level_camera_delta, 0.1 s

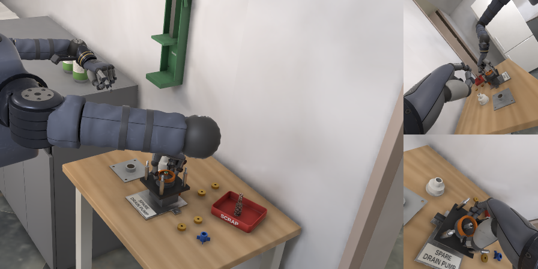R -3 860 1239, 0 100 1, 79 0 61, 49, tips 15 15 124, 24 78 125, 6 79 125, -10 42 56, -22 42 51. L -231 757 1514, 43 77 -47, -52 64 57, 0, tips 32 -78 95, 29 -109 121, 6 -40 64, -10 -38 59, -22 -37 55. Camera 958, 6 50 86, 99 -12 0

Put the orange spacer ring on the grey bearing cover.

R499502500500500500486t501512499i499494499m500494499r500500501l500500500 L500500500t500499499i500499501m500500500r500500500l500500500
